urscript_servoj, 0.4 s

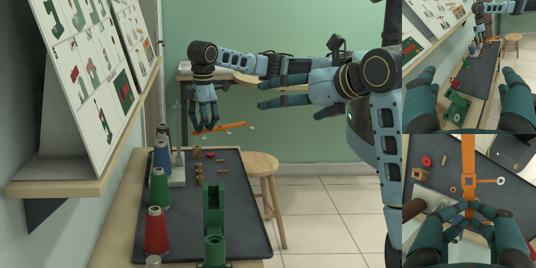R joints 77 53 -63 98 84 -107 -76, 491 -265 174, 0 0 -100, -47 88 0, 1, tips 19 -9 129, 19 9 129, -19 9 129, -19 -8 129. L joints 23 45 40 138 -67 100 -109, 333 229 383, 49 -77 -42, -87 -39 -29, 112, tips 19 66 131, 19 -66 131, -19 -66 131, -19 66 131. Torso joints 630. Base. Camera 519 1091 621, -1 -94 -33, -100 2 -2
servoj([1.3453, 0.9280, -1.1047, 1.7112, 1.4703, -1.8627, -1.3272]) # right
rq_move(252) # right
set_thumb([0.019, -0.009, 0.129]) # right
set_index([0.019, 0.009, 0.129]) # right
set_middle([-0.019, 0.009, 0.129]) # right
set_ring([-0.019, -0.008, 0.129]) # right
servoj([0.4098, 0.7847, 0.6897, 2.4069, -1.1780, 1.7378, -1.9049]) # left
rq_move(0) # left
set_thumb([0.019, 0.066, 0.131]) # left
set_index([0.019, -0.066, 0.131]) # left
set_middle([-0.019, -0.066, 0.131]) # left
set_ring([-0.019, 0.066, 0.131]) # left
set_torso([0.630])
set_base([0.000, 0.000, 0.0000])

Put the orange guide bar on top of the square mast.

servoj([1.6806, 0.9289, -1.3026, 1.4708, 1.6000, -1.9318, -0.6497]) # right
rq_move(255) # right
set_thumb([0.019, 0.001, 0.124]) # right
set_index([0.019, -0.008, 0.120]) # right
set_middle([-0.019, -0.007, 0.120]) # right
set_ring([-0.019, 0.010, 0.119]) # right
servoj([0.4087, 0.7826, 0.6898, 2.4073, -1.1791, 1.7393, -1.9060]) # left
set_base([0.000, 0.000, -0.0003])
